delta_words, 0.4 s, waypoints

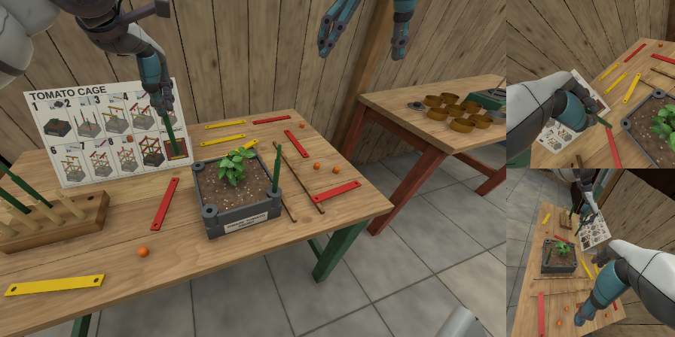R 223 100 467, 1 100 0, -98 1 22, 119, tips 21 -14 152, 30 130 154, 6 130 154. L -210 205 432, -2 100 -3, 12 -3 -99, 2, tips 22 -45 153, 34 -67 155, 9 -68 155. Base. Head -32 43. Camera 494, 0 68 73, 100 0 0

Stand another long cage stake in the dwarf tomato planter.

R right 0 tipaway 0t500500500i500500500m500500500 L right 100 away 29 tipaway 1 ccw 2 tipleft 1 close 2t499492498i499502499m500505497 B500500500 E501500
